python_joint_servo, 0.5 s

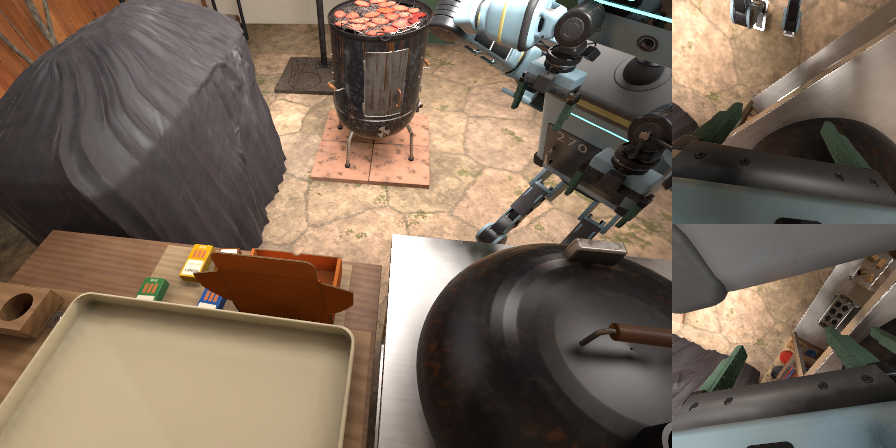R joints 151 33 -75 127 -48 97 -80, 277 -110 1134, 0 0 -100, 0 100 0, 110. L joints 133 38 -77 129 113 -99 95, 341 131 1047, 0 0 -100, 0 100 0, 110. Torso joints 387. Base. Camera 1088 243 1642, -31 -54 -78, -83 55 -5
right.servo_j([2.638, 0.582, -1.312, 2.222, -0.838, 1.697, -1.389])
right.gripper.move(0.110)
left.servo_j([2.316, 0.663, -1.340, 2.257, 1.971, -1.734, 1.650])
left.gripper.move(0.110)
torso.move(0.387)
base.move(0.000, 0.000, 0.000)

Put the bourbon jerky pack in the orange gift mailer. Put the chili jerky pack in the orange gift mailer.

right.servo_j([2.637, 0.583, -1.313, 2.221, -0.839, 1.697, -1.390])
left.servo_j([2.316, 0.663, -1.340, 2.256, 1.971, -1.735, 1.649])
base.move(0.033, -0.054, 0.053)
